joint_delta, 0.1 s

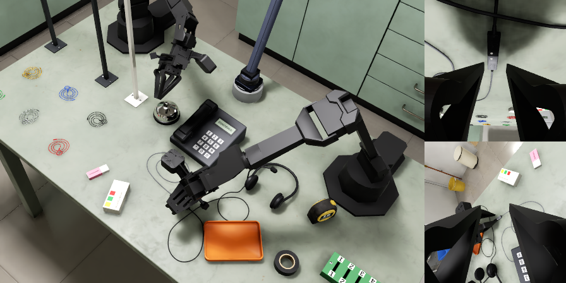R joints 69 11 88 -48 55 -53, 362 -38 235, 74 23 -63, -32 -70 -64, 31. L joints 32 32 87 29 50 -74, 461 127 28, 1 -45 -90, 100 0 1, 25. Camera 939 569 1125, -49 -36 -79, -65 75 6

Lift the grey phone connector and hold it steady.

R500500500500500500501 L502508500504491496500
